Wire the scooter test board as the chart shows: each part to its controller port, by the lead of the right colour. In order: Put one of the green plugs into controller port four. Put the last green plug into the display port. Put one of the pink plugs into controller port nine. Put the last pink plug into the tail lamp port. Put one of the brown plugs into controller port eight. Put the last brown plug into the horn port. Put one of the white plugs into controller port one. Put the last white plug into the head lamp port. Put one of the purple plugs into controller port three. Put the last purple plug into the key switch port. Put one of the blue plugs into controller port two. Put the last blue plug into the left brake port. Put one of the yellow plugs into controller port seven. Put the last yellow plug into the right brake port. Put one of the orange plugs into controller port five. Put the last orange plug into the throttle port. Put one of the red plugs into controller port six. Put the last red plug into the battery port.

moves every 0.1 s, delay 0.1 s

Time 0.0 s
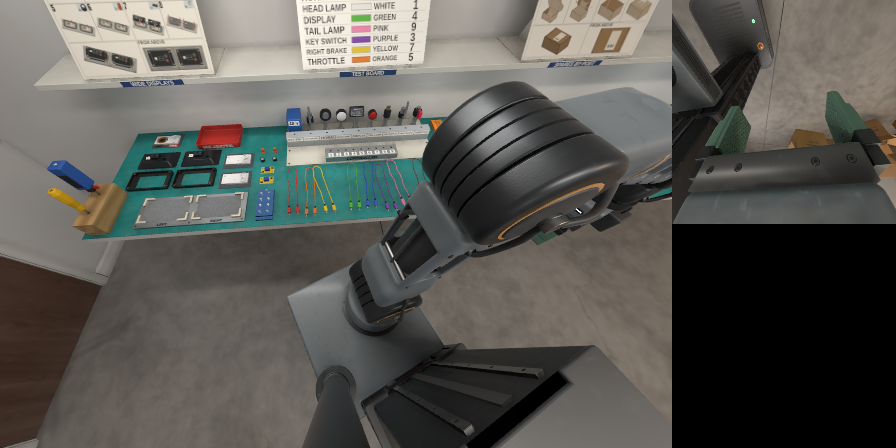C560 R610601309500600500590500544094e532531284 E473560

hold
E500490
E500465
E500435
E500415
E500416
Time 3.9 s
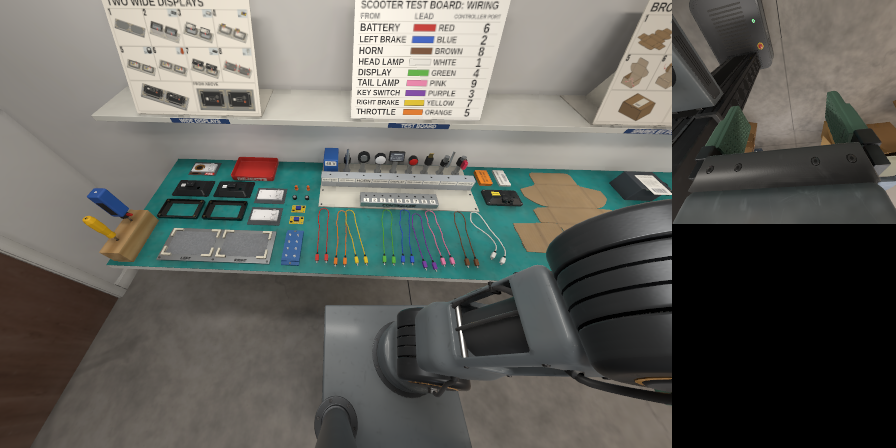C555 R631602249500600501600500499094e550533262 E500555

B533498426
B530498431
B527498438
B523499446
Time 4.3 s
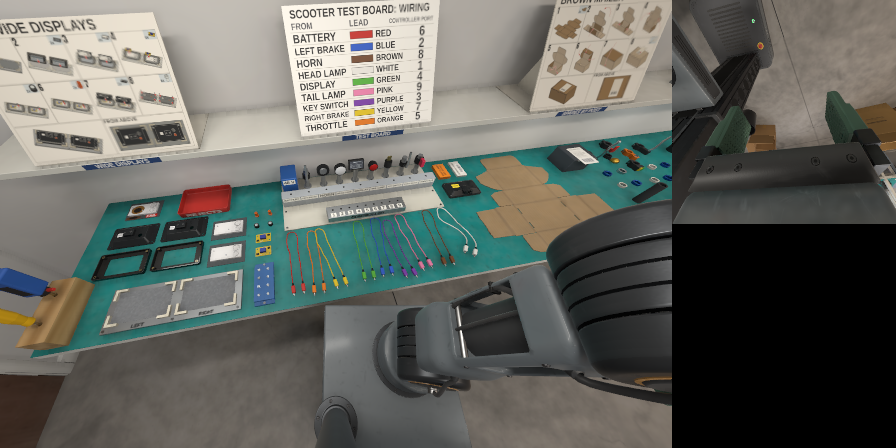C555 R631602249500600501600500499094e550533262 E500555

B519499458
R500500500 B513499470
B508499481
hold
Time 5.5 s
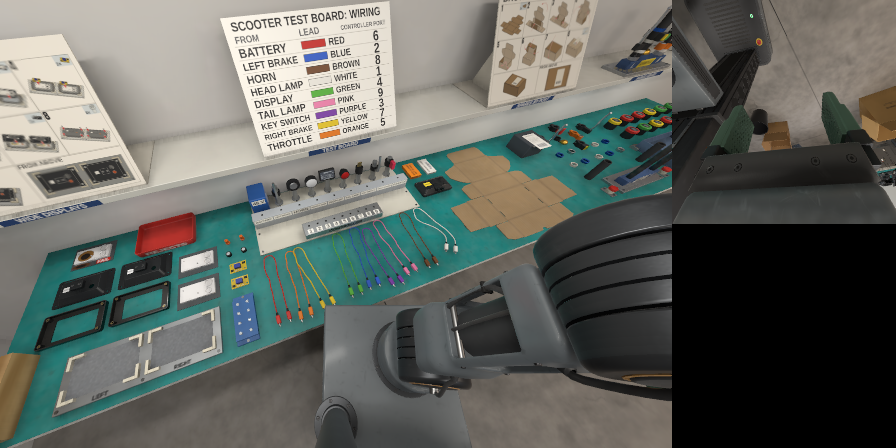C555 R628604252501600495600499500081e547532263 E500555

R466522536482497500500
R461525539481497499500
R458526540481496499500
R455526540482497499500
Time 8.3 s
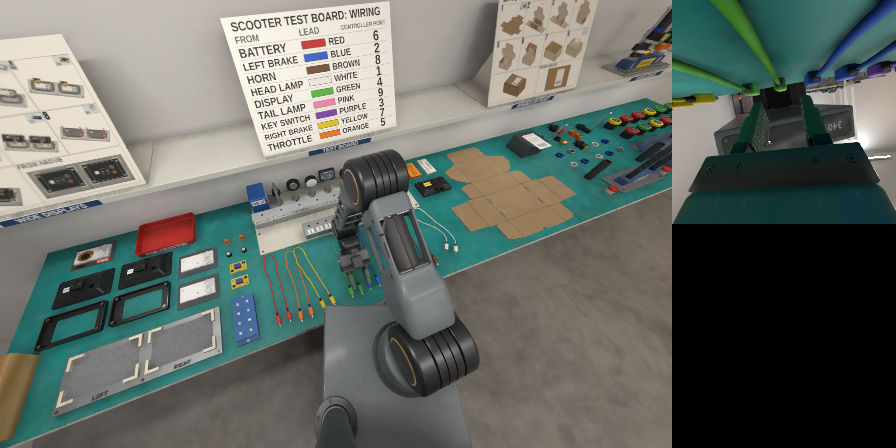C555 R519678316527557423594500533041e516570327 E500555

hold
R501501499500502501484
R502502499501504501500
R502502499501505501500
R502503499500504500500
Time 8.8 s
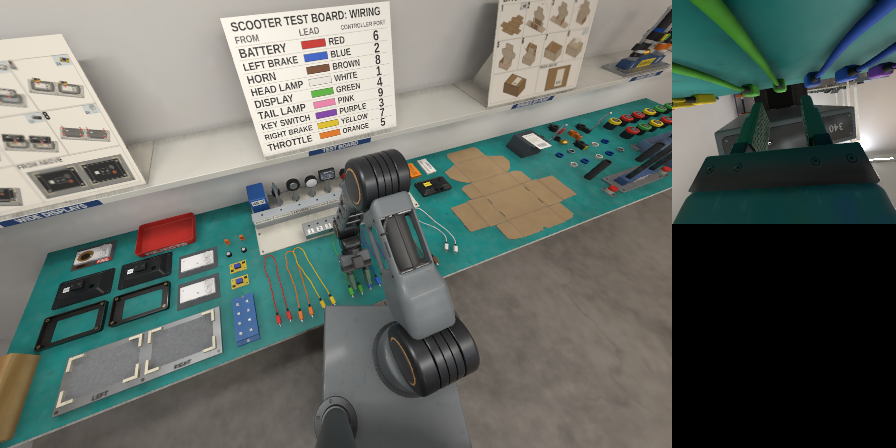C555 R520678315525558422595500531037e517570327 E500555

R501508499
R501513500500501500500
R500513500
R500510500
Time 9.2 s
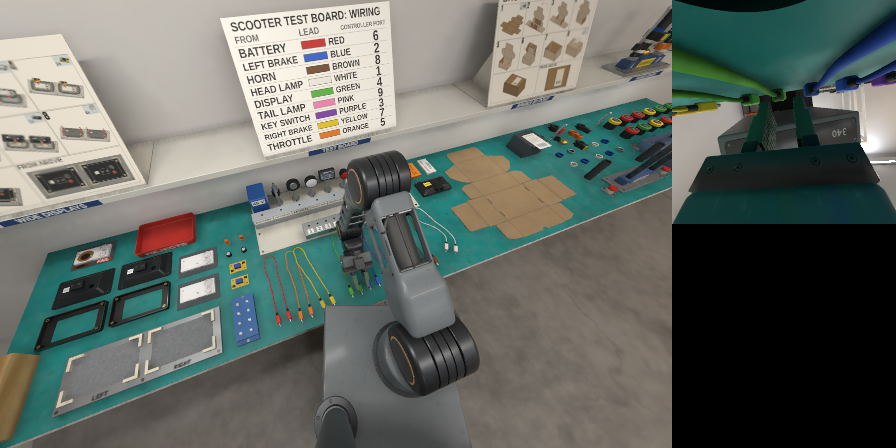C555 R520682315522558421596500527025e518573329 E500555

R500506500
R500503500500500500475
hold
hold
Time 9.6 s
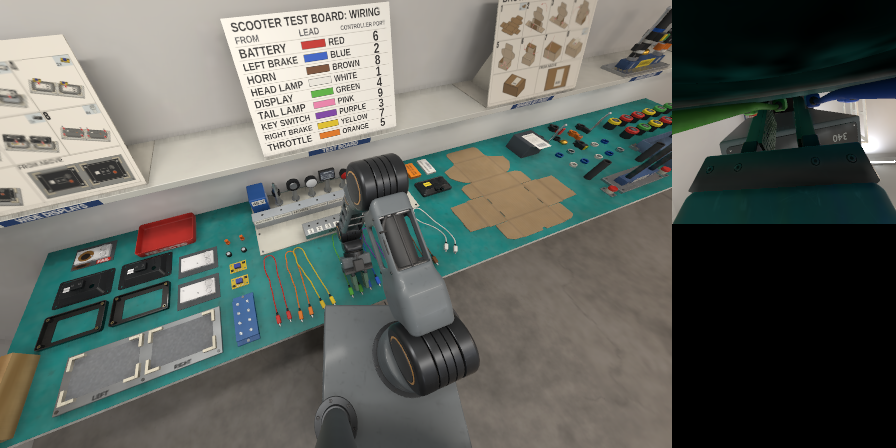C555 R520684315522557421596500527025e517575330 E500555

hold
hold
hold
hold
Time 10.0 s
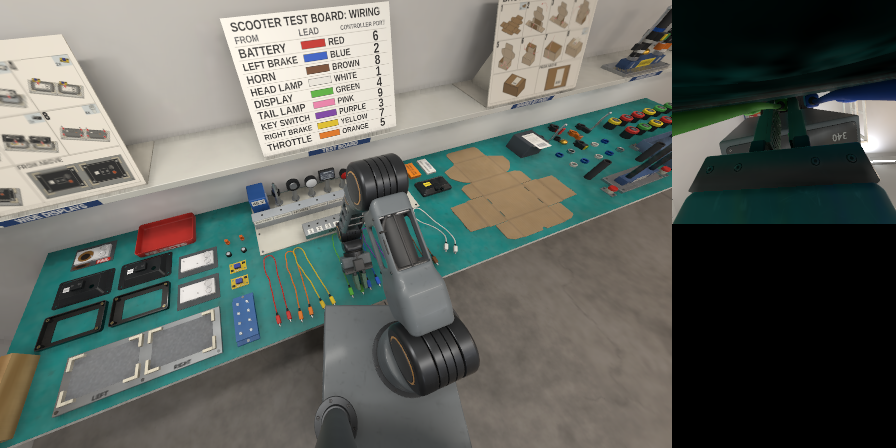C555 R520683315522557421596500527012e517575330 E500555

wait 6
R499499499
R498493500501499501500
R494483502504497502500
R487474506507495502500
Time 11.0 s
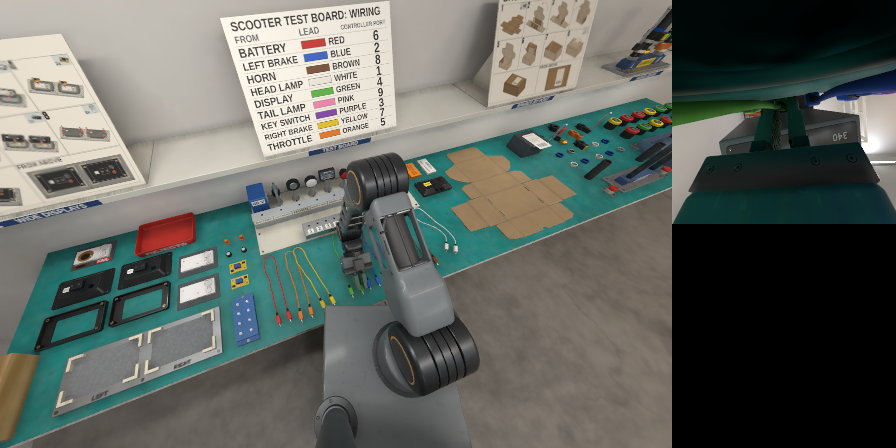C555 R520682315522558421596500527012e518573329 E500555

R476470511512492504500
R467470515516489506500
R458473516519487509500
R452478517521486510500
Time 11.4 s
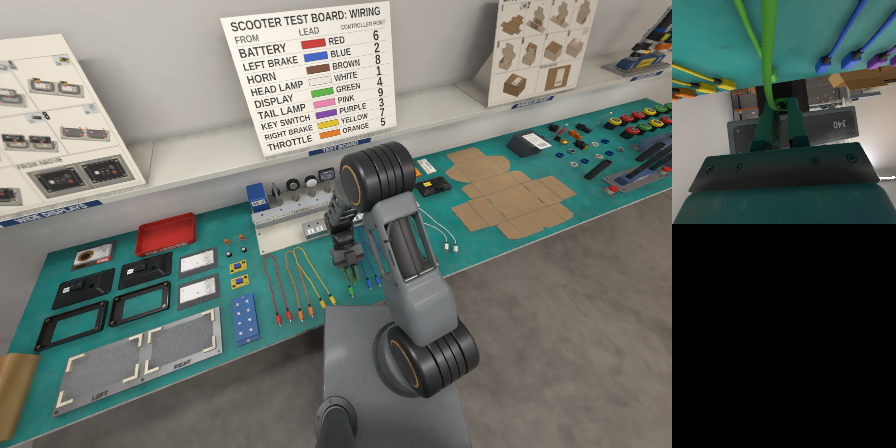C555 R511671320526571435593500538012e514560318 E500555

R448486522521486512500
R448492529520486513500
R455496540520487514500
R465498550520488515500
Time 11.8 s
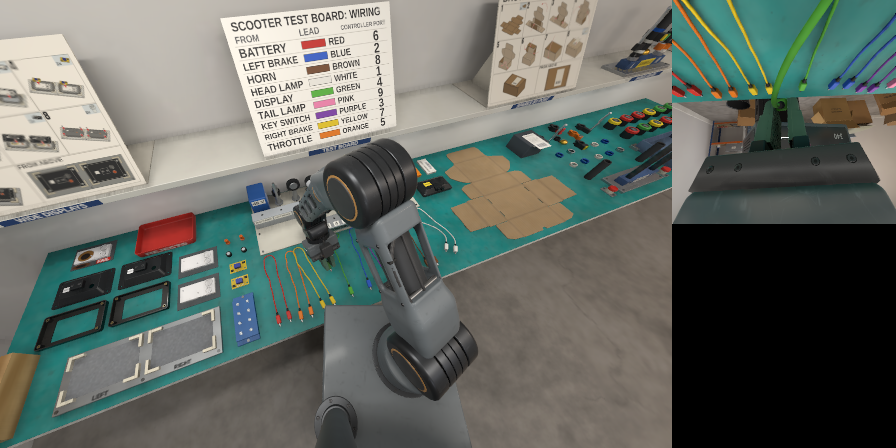C555 R490664329524590464583500556012e509552306 E500555

R481496557520488517500
R495493559519490518500
R509489553519492519500
R518487546519494519500
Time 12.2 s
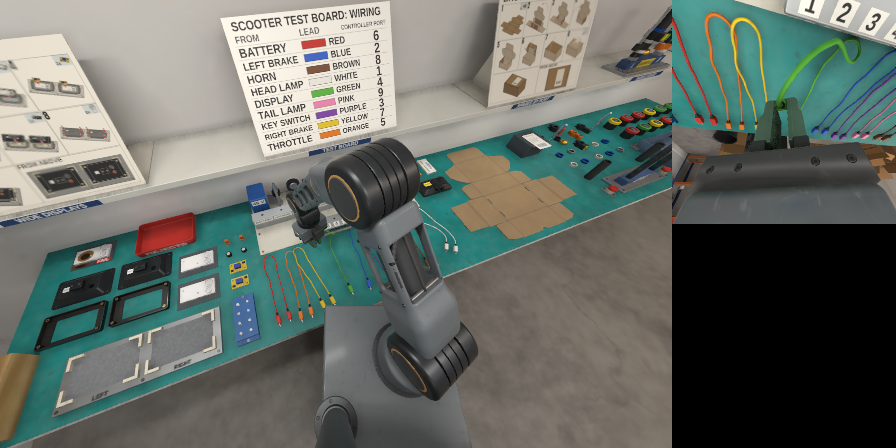C555 R481662351505600493572501569012e511551306 E500555

R525487536518497518500
R528488528516500516500
R527490520513502514500
R523493515511504511500
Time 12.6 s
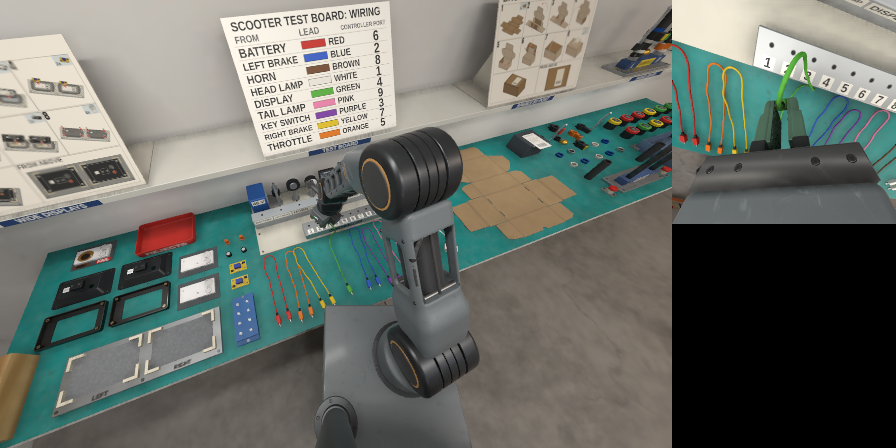C555 R489657366479596518568501573012e522546305 E500555

R519497512510505509500
R515500509508506507500
R512502507507507506500
R509503507506507505500
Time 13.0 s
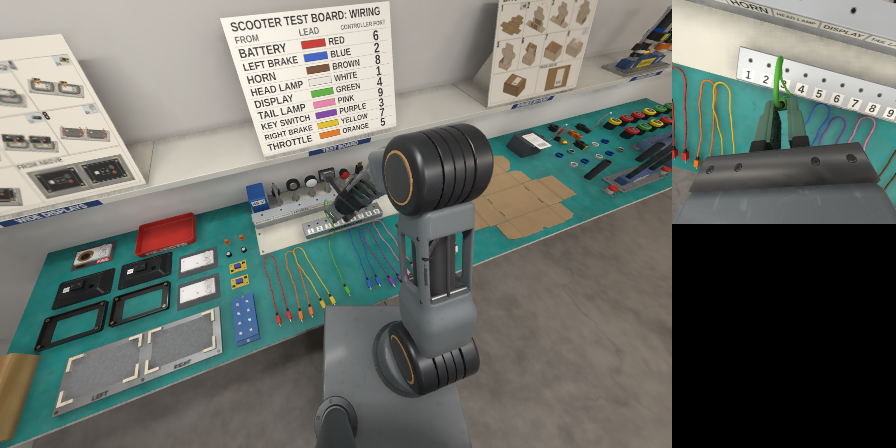C555 R498655371469589533573500568012e528544305 E500555

R506505506505507504500
R505507506504508503500
R503508506504509502500
R502509506503509502500
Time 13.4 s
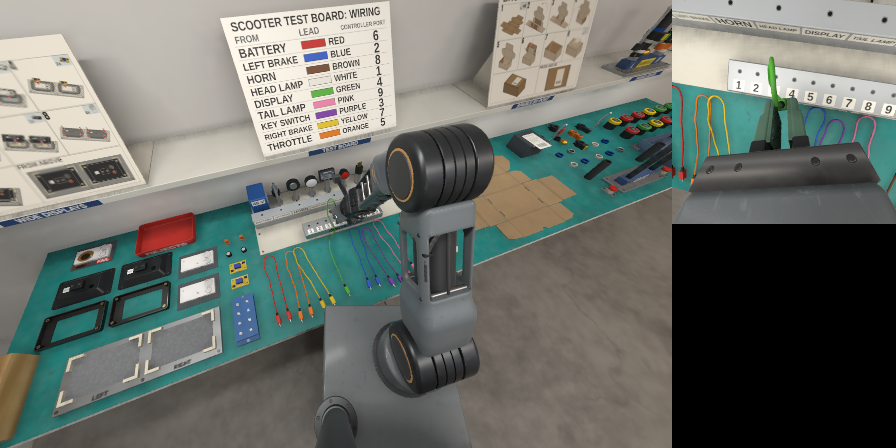C555 R501658374468584543580500560012e529545306 E500555

R499513507502509502500
R497515511502508501500
R495518515502506500500
R494518517
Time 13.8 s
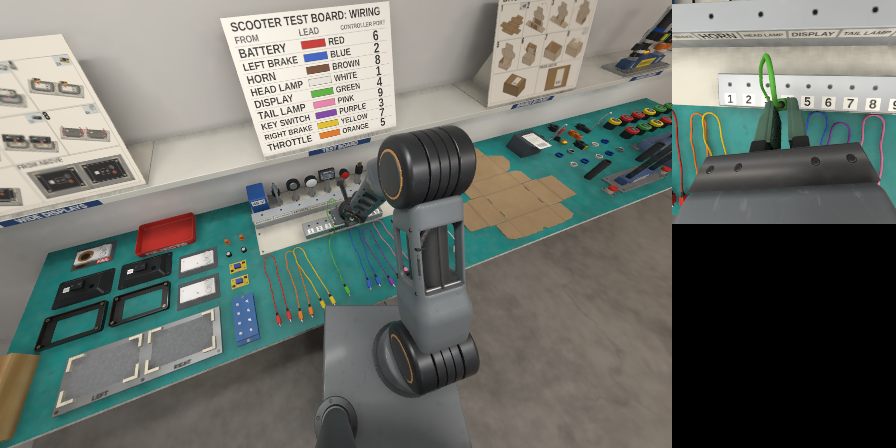C555 R501663377472582549587500549012e526549311 E500555

R495515514
R497510509
R499504504
R500501502500501501500
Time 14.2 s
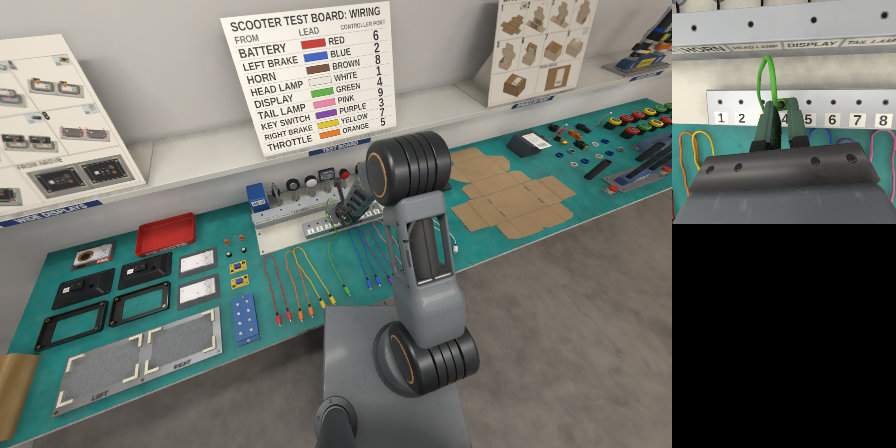C555 R499669382473582551588499547012e524555317 E500555

hold
R500500500500500500500
hold
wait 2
R500504498
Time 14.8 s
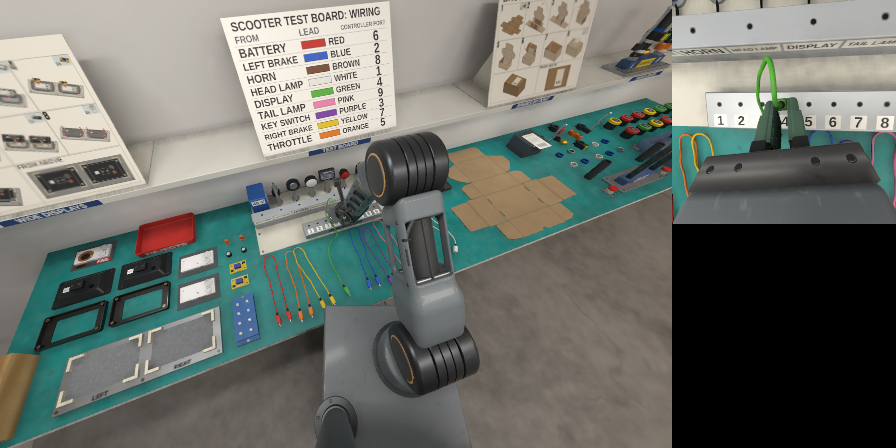C555 R498669383473582551588500547012e524555317 E500555

R500509497499500500500
R500511497
R500509500
R501510500
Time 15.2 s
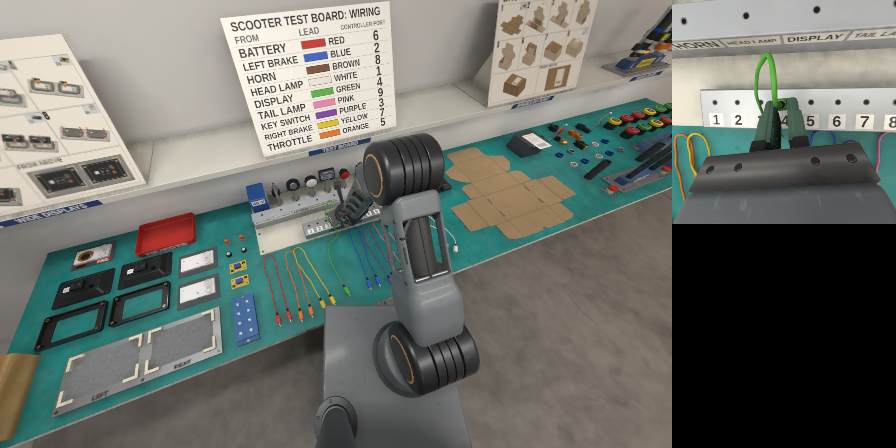C555 R498673382473582550588500547012e523557318 E500555

R501512500
R501514499
R501515499
R501514499
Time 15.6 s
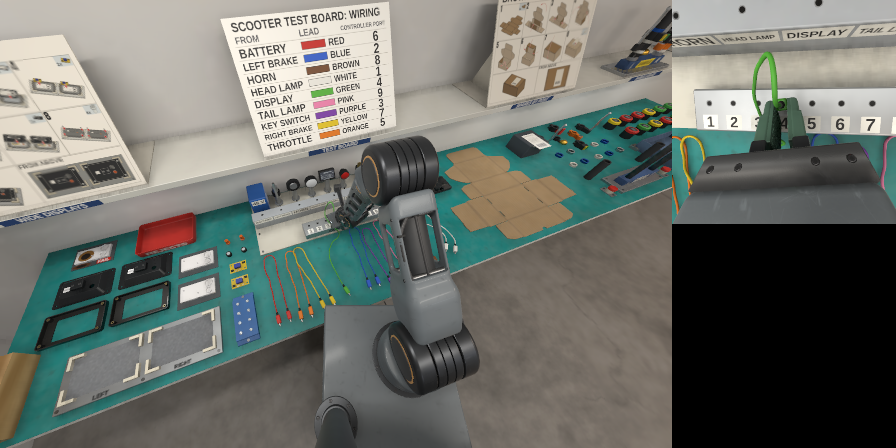C555 R498676383472581552588500547012e523559321 E500555

R500510499
R500504499
R500499499
R501498499
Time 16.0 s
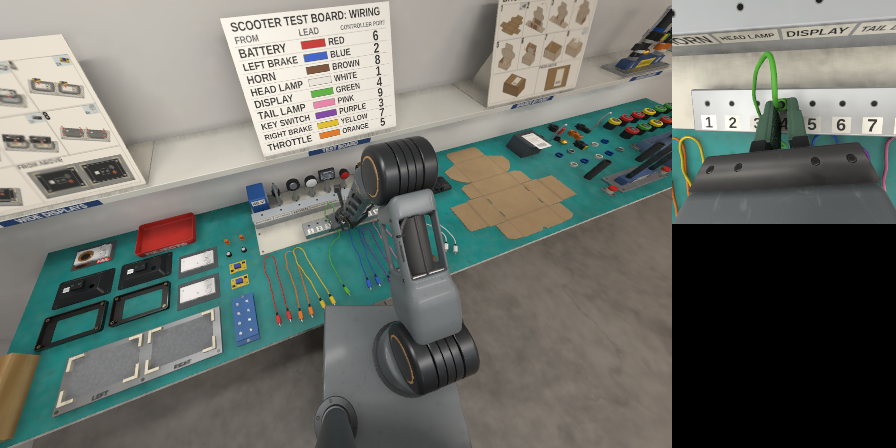C555 R498676382473581551588500547012e523559321 E500555

hold
hold
R501498499500500500510
hold
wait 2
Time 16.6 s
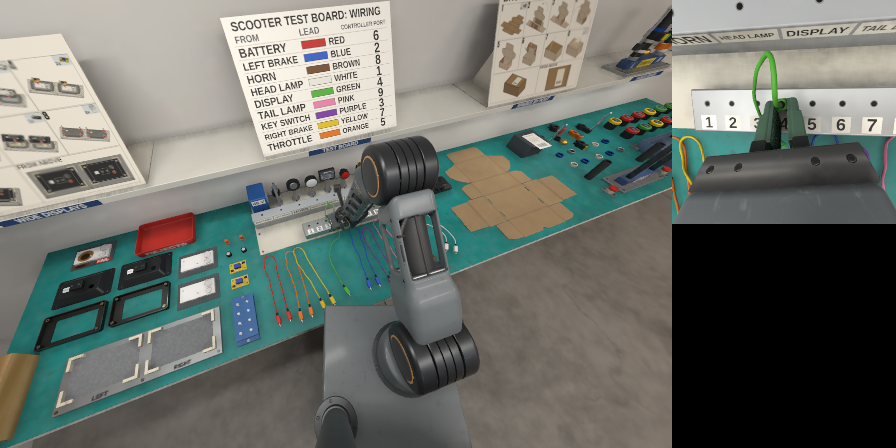C555 R498676382473582551588500547012e523559321 E500555

hold
hold
R500499500
R501495498
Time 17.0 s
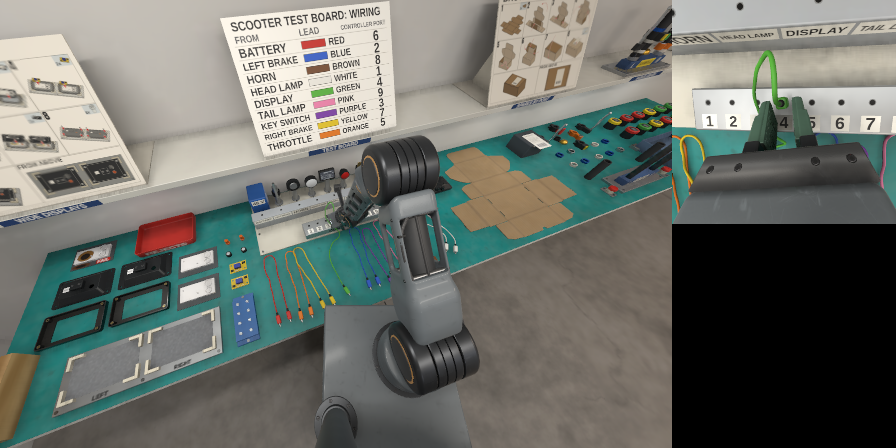C555 R499675382473582551588500547022e523559320 E500555

R503489495500500500518
R506479488
R510470482
R516465475500498500500
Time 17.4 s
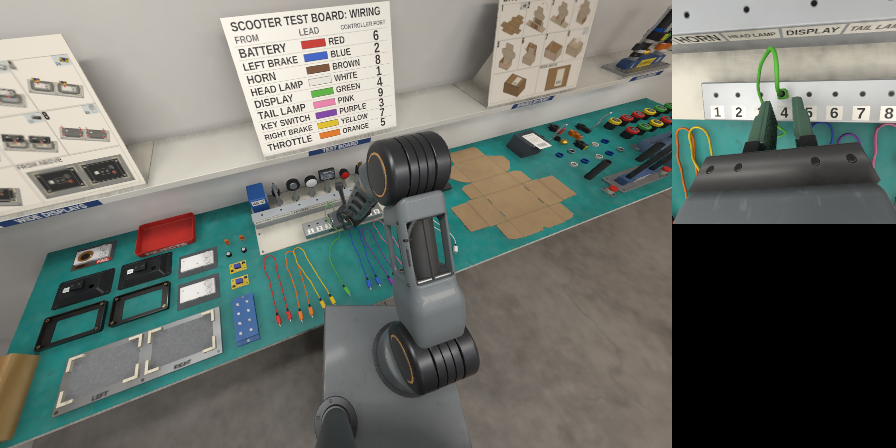C555 R500669379473582551588500547022e524555317 E500555

R521465472501496500500
R525471472500494500500
R527478474499492500500
R527486478497492498500
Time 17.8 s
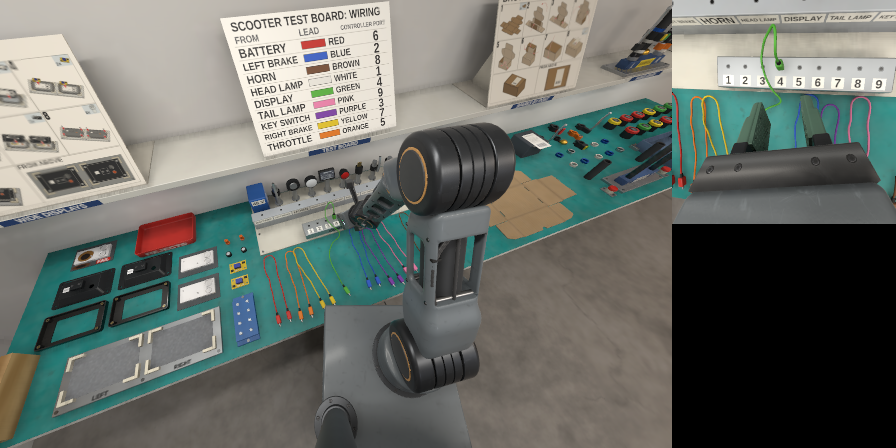C555 R509656368470582549585500552040e531543303 E500555

R526493481495492496500
R523498484493494495500
R521501486491496494500
R518505487490498493500
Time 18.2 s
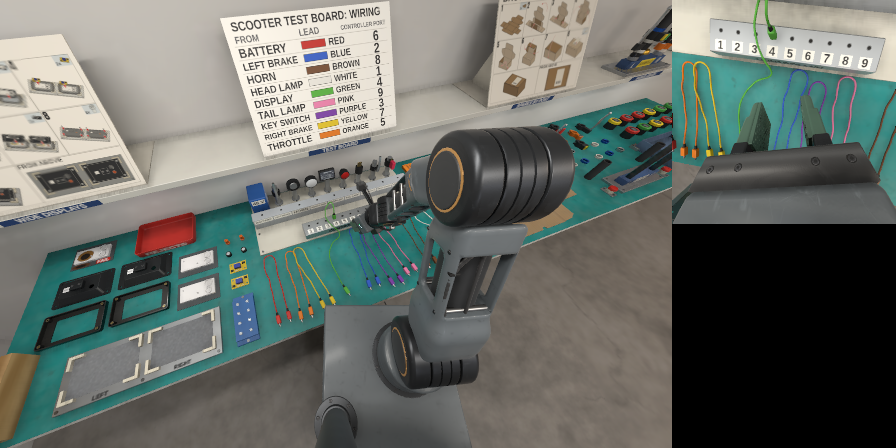C555 R519653360470586540580500561040e537538295 E500555

R517506489489500492500
R516508489488501491500
R515510488488501490500
R514513485486501488500
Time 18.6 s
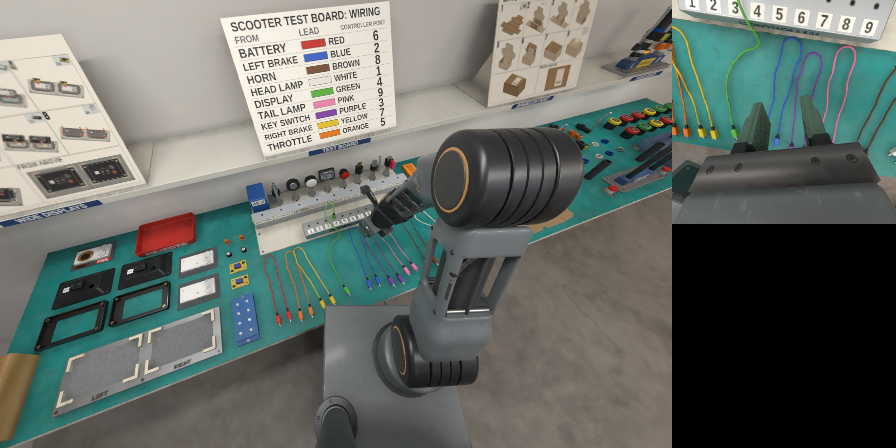C555 R526655355480594526579501561040e538538294 E500555

R512514481483502487500
R504515474481503485500
R494515466479504484500
R482512460478505484500
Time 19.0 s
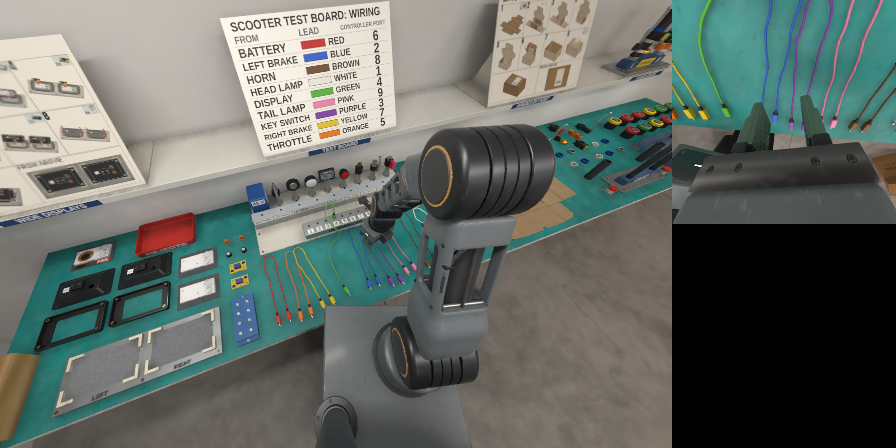C555 R529661346498600502581500559040e536540298 E500555

R475508458477506484500
R473506459477507484500
R474507462476508485500
R476508466475508487500
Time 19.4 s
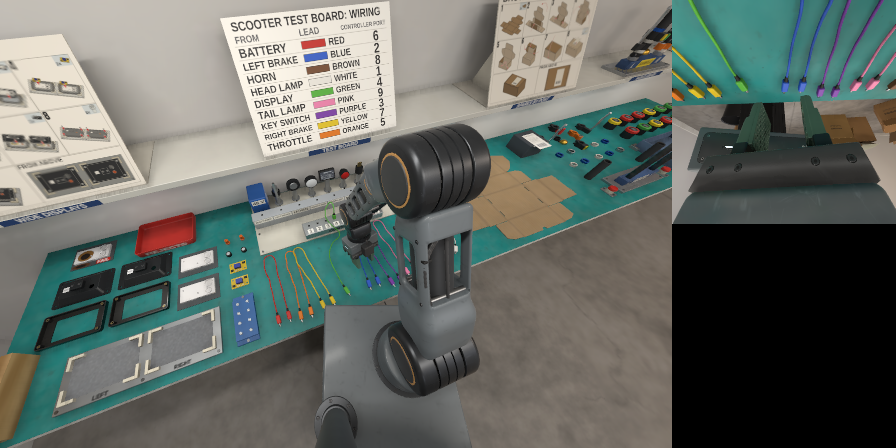C555 R519664329520593469586499551040e526544303 E500555

R478509469475508488500
R480510473475508489500
R482512477477508490500
R486515483481506492500
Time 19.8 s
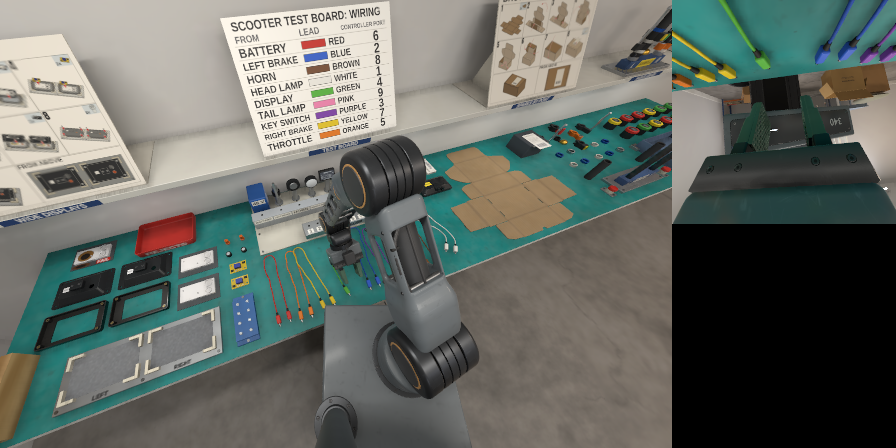C555 R511668317529572437591500542040e515555313 E500555

R491517488486505494500
R495516493492503497500
R498512497496501499500
R499506500
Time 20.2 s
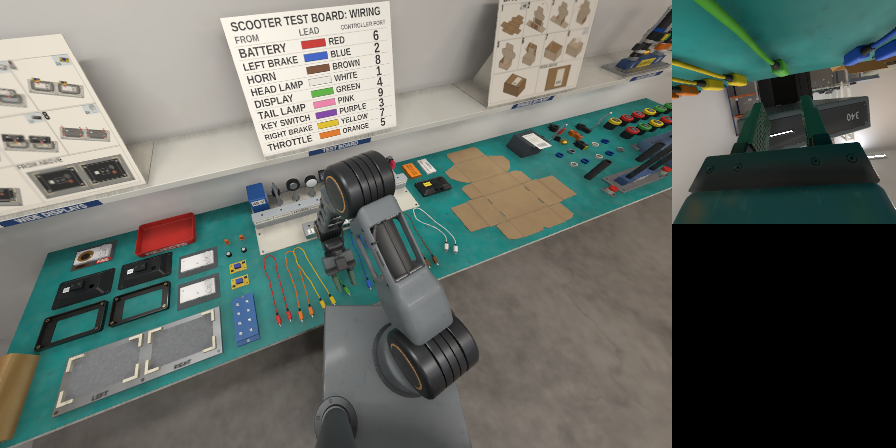C555 R507675312531557424593499537040e508567321 E500555

R500502500
hold
hold
R501501502500495501485
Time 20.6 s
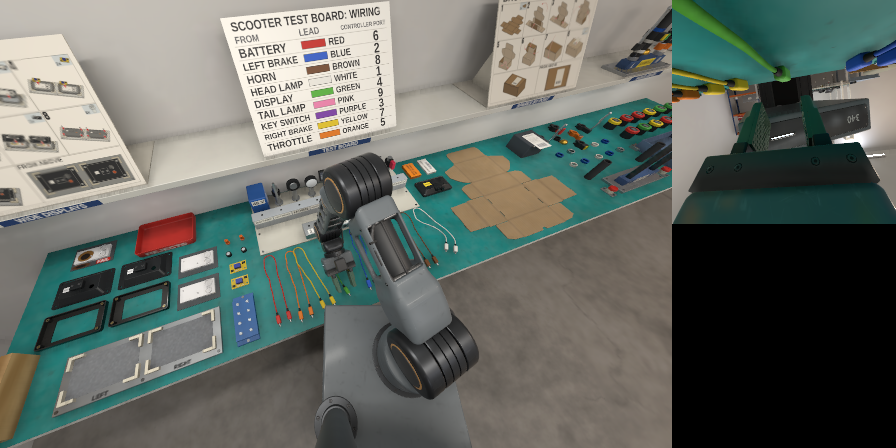C555 R507676312531557424593500537040e507569322 E500555

R502503504500489501500
R502506504500486500500
R502510504501487500500
R502514503501492500500
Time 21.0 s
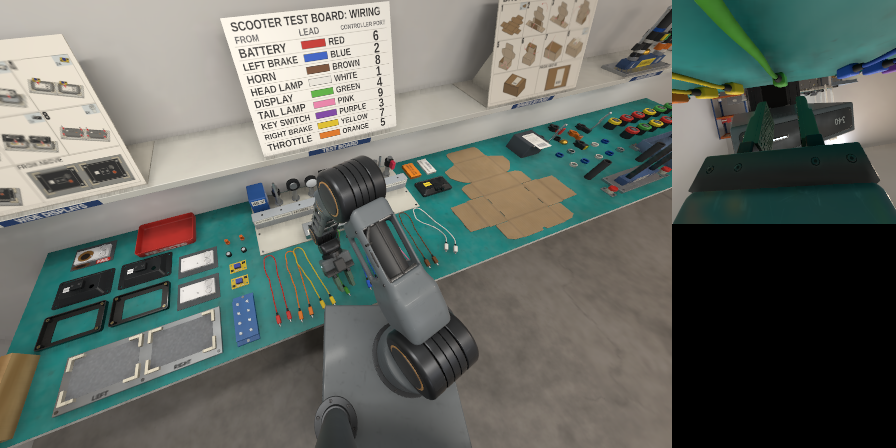C555 R508677314541557429586500550026e505570321 E500555

R501515501500497500500
R500513500
R500510500
hold
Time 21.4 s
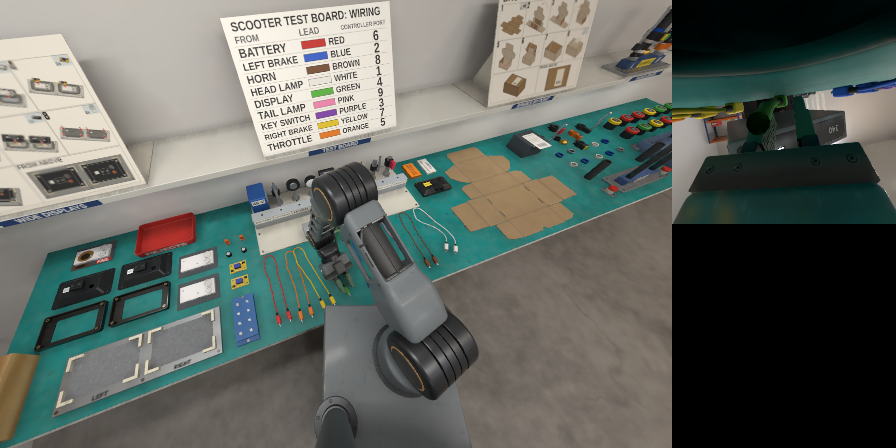C555 R508683314545557431584500555025e502575323 E500555

hold
R500501500500500500475
hold
hold
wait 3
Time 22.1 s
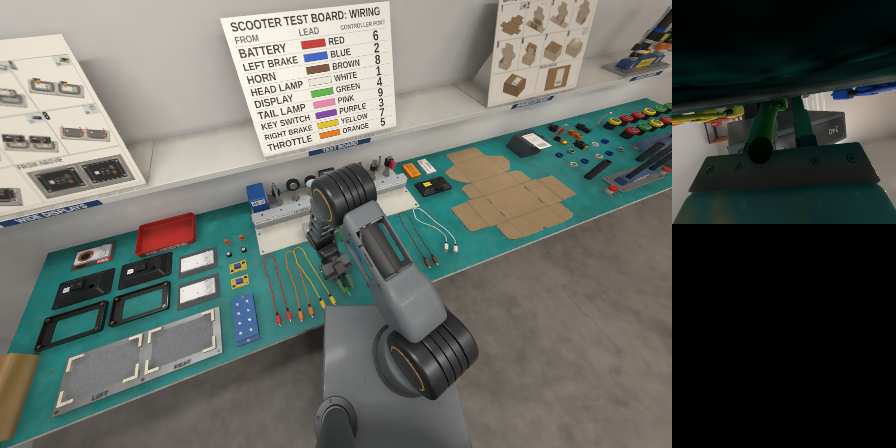C555 R508683314545557431584500555017e502576323 E500555

hold
hold
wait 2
R500498500502500502500
R500493500503500503500
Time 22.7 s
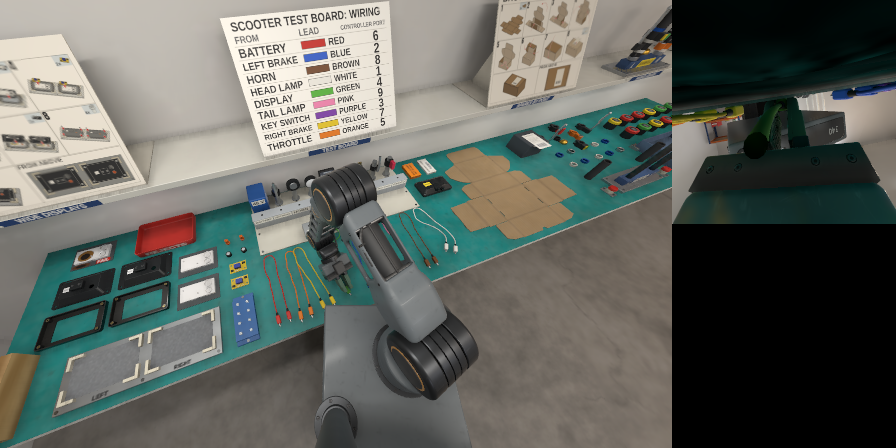C555 R508683314545557431584500555012e502576323 E500555

R499485501506500504500
R498479504509500506500
R495473512513500509500
R492469522516500511500
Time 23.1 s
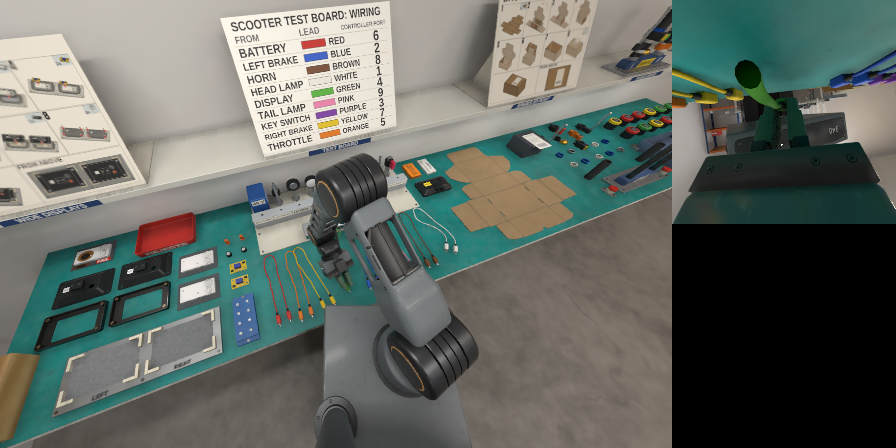C555 R508677316540568438584500555012e505567319 E500555

R488468534519499512500
R484470543520499513500
R481470550521500514500
R480470554522500515500
